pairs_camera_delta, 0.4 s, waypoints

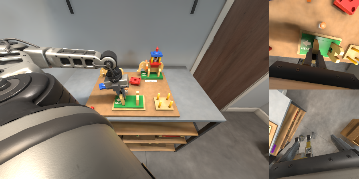R 433 143 81, 0 71 71, 72 49 -49, 110. L -71 31 500, 14 70 70, 99 -9 -11, 14. Base. Head 44 45. Camera 1318, 0 -71 -71

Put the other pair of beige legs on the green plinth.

R: position x=+0 y=+1 z=-1 | L: position x=-2 y=+1 z=+2 rotation rx=+0.0 ry=+0.0 rz=+0.0 grip=-14 | base forward=+0 left=+0 turn_left=+0.0
